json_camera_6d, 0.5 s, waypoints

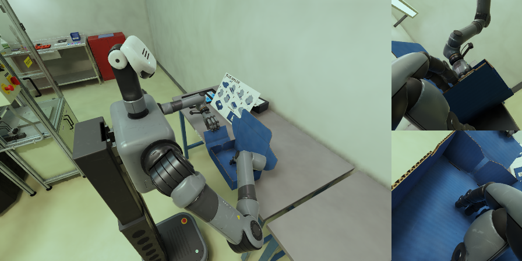R 239 228 1018, 5 75 66, -33 -61 72, 96, tips 18 -8 122, 29 106 123, 6 107 125, -18 107 121. L 104 -5 1185, 29 96 1, -26 7 96, 60, tips 17 -9 124, 27 -85 125, 6 -85 124, -16 -85 121. Base. Camera 1737, -5 -76 -64
{"right": {"position": [0.239, 0.228, 1.018], "rotation": [-0.942, 0.258, -0.215, -0.331, -0.612, 0.718], "gripper": 0.096, "thumb": [0.018, -0.008, 0.122], "index": [0.029, 0.106, 0.123], "middle": [0.006, 0.107, 0.125], "ring": [-0.018, 0.107, 0.121]}, "left": {"position": [0.104, -0.005, 1.185], "rotation": [-0.921, 0.281, -0.269, -0.260, 0.068, 0.963], "gripper": 0.060, "thumb": [0.017, -0.009, 0.124], "index": [0.027, -0.085, 0.125], "middle": [0.006, -0.085, 0.124], "ring": [-0.016, -0.085, 0.121]}, "base": [0.000, 0.000, 0.000]}

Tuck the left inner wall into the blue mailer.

{"right": {"position": [0.238, 0.238, 1.022], "rotation": [-0.939, 0.254, -0.233, -0.342, -0.590, 0.732], "gripper": 0.096, "thumb": [0.017, -0.008, 0.121], "index": [0.029, 0.106, 0.124], "middle": [0.006, 0.104, 0.126], "ring": [-0.018, 0.107, 0.121]}, "left": {"position": [0.123, 0.014, 1.153], "rotation": [-0.921, 0.280, -0.270, -0.262, 0.067, 0.963], "gripper": 0.060, "thumb": [0.017, -0.009, 0.124], "index": [0.027, -0.085, 0.125], "middle": [0.006, -0.085, 0.124], "ring": [-0.016, -0.086, 0.121]}, "base": [0.000, 0.000, 0.000]}
